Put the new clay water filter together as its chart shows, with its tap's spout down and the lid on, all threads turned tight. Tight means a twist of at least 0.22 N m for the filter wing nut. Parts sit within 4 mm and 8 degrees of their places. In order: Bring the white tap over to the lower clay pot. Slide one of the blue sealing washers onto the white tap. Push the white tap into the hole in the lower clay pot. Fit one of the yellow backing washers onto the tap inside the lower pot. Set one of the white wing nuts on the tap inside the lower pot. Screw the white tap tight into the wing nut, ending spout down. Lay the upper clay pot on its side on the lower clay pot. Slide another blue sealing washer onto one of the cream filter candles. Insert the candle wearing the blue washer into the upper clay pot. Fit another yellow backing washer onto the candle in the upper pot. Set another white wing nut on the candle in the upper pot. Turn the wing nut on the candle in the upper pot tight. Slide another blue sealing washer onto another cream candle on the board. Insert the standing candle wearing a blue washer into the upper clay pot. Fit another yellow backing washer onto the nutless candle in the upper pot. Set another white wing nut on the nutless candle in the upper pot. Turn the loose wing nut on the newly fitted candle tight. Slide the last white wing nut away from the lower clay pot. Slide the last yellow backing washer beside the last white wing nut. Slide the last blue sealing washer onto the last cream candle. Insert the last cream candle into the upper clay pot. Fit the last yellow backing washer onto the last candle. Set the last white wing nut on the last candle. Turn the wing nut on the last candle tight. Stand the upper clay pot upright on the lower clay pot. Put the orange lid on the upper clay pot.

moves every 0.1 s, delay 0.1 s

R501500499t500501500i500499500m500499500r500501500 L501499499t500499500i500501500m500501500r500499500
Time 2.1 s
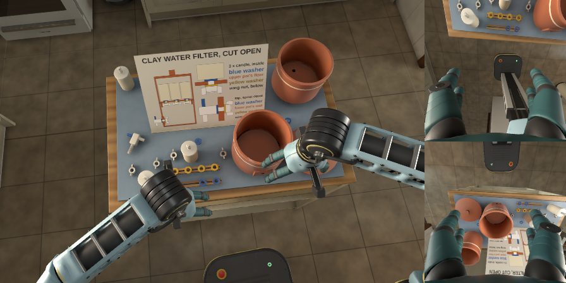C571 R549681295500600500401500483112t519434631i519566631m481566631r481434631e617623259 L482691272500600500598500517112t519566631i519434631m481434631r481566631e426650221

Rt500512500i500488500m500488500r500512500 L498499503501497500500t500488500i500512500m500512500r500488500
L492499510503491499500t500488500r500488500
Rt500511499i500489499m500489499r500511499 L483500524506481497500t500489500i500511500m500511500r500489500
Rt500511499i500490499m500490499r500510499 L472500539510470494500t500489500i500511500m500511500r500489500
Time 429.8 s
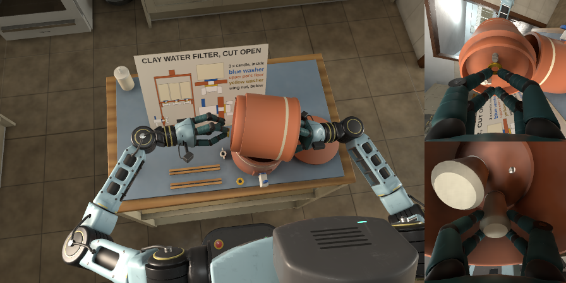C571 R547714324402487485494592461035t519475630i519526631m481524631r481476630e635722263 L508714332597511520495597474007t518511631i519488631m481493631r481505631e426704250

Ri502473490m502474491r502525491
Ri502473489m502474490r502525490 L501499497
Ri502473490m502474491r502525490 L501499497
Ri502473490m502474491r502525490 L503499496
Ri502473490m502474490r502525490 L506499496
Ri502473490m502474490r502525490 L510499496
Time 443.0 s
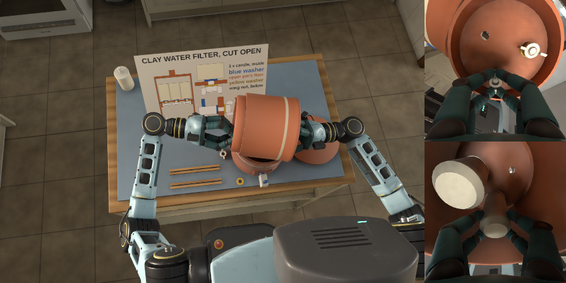C571 R548714324402487485494592461034t519475630i519526631m481524631r481476630e636722263 L515713327599503487510421560000t518507630i519493631m481494631r481508630e452724259

Ri502467485m502468486r502531486 L500499498
Ri502467485m502468486r502531486
Rt499518494i502470487m502471488r502528488
Rt499516495i502474489m502475490r502525490
Ri502473489m502475490r502525490 L501500498502500499500
Ri502473490m502474490r502525490 L501499498521501497500
Ri502473490m502474490r502525490 L501499498545501494500
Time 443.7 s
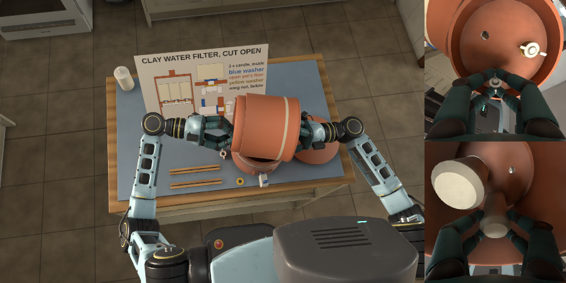C571 R547714324402487485494592461035t519475630i519526630m481524631r481476630e635722263 L515713327599503487510420559000t518507630i519493631m481494631r481508630e452724259

Rt499518494i502470488m502471488r502528488 L501499499564502491500
Ri502471488m502472489r502527488 L501499499574502490500
Rt499517495i502472489m502473489r502526489 L501499499576502489500
Rt499516495i502473489m502474490r502525490 L501499498575502490500
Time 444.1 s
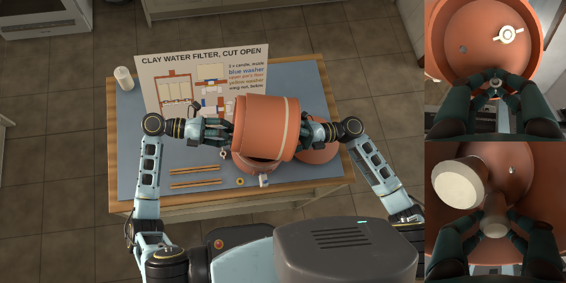C571 R547714324402487485494592461035t519475630i519526630m481524631r481476630e635722263 L515713327599503488502400496000t518507630i519493631m481494631r481508630e455726258

Rt499518494i502470487m502471488r502528488 L499499498556502492500
Rt499517495i502472489m502473489r502526489 L497499499533501496500
Rt499516495i502473489m502474490r502525490
Ri502473490m502474490r502525490 L497499499504501499500
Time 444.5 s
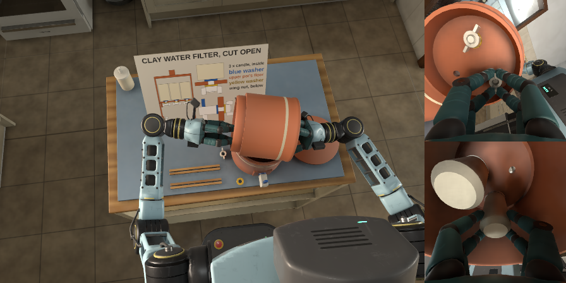C571 R547714324402487485494592461035t519475631i519526630m481524631r481476630e635722263 L515712327599502488495419442000t518507630i519493631m481494631r481508630e459727258

Rt499517495i502472489m502473489r502526489
Rt499519494i502468487m502469487r502530487 Lt500483491r500472482
Rt499522492i502465484m502466484r502533484
Rt499523491i502464482m502465483r502534483
Ri502464482m502465483r502534483 L499499499500500500500
Ri502464483m502465483r502534483
Rt499522492i502464483m502465483r502534483
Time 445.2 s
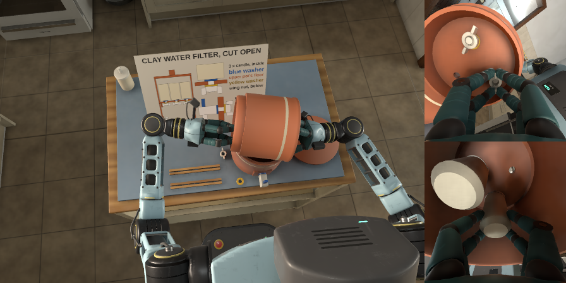C571 R547714324402487485494592461034t519475630i519526630m481524631r481477630e635722263 L515712327599502488494420440000t518507630i519493631m481494631r481508630e459727258

Ri502464483m502465483r502534483
Ri502464483m502465483r502534483 L500499499
Ri502464483m502465483r502534483
Ri502464483m502465483r502534483
Ri502464483m502465483r502534483
Rt499520493i502467485m502468486r502531486 Lt500487494i500524486m500522487r500478488
Rt499515496i502474490m502474491r502524491 Lt500495498i500509496m500508496r500492496
Ri502473490m502474491r502524491 Lt500501500i500499500m500499500r500501500
Ri502473490m502474491r502524491 Lt500503500i500497500m500497500r500503500
Ri502473490m502474490r502525490 Lt500503500i500497500m500497500r500503500
Ri502473490m502474490r502525490 L500500498
